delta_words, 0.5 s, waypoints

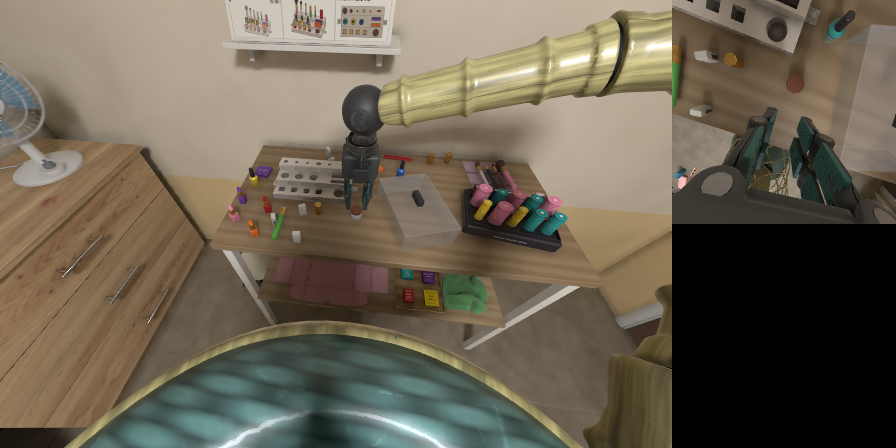R 55 447 457, 0 100 1, 100 0 -6, 29. Camera 583, 0 77 64, 100 0 0

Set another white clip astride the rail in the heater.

R left 143 down 19 near 20 ccw 2 close 1
